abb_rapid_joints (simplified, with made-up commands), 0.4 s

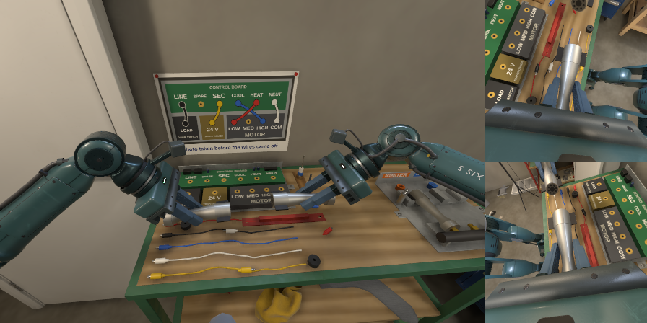R joints 59 65 -57 109 -62 68 -56, 424 -176 162, 1 74 -67, 100 0 1, 26. L joints 52 39 -44 117 85 -86 158, 407 69 154, 3 -59 -81, -100 -6 0, 26. Torso joints 410. Base. Head -5 36. Camera 117 -7 495, 81 -7 -58, -9 -100 0
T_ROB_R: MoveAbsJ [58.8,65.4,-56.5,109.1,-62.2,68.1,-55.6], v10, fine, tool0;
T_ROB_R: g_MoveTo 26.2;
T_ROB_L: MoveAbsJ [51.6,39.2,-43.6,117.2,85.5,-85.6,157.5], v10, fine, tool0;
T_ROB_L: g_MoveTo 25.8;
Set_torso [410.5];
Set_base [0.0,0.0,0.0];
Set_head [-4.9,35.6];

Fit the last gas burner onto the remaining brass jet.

T_ROB_R: MoveAbsJ [58.9,65.6,-56.4,109.1,-62.0,68.1,-55.7], v60, fine, tool0;
T_ROB_R: g_MoveTo 0.0;
T_ROB_L: MoveAbsJ [51.6,39.2,-43.6,117.3,85.5,-85.6,157.6], v60, fine, tool0;
T_ROB_L: g_MoveTo 0.2;
Set_base [1.1,-17.7,-0.3];
Set_head [-5.1,35.6];
